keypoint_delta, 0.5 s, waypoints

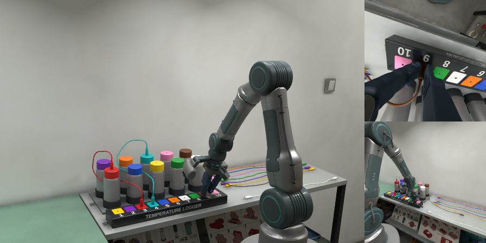R 115 633 1469, -20 95 26, -87 -5 -49, 11. Base. Camera 691, 1 22 98, 100 -3 0

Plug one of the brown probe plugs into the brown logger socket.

R499497497509501506490500495 B500500500
